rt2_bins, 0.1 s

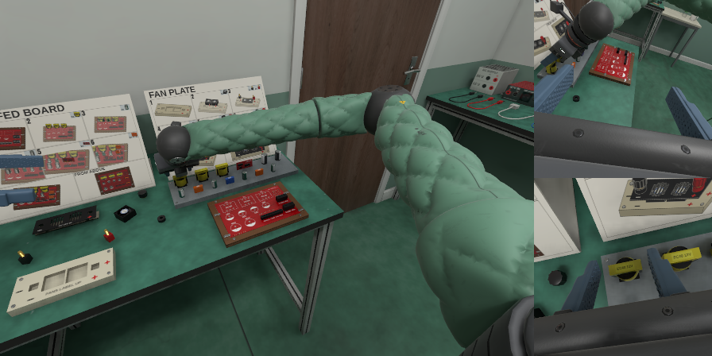R 861 -88 77, 65 -1 -76, -1 -100 0, 56. L 634 162 279, 6 -96 -27, -100 -7 4, 110. Base. Camera 141 -37 540, 72 -36 -59, -45 -90 1

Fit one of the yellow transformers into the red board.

0 128 128 125 128 128 128 126 128 128 128 128 128 128 0 128 128 128
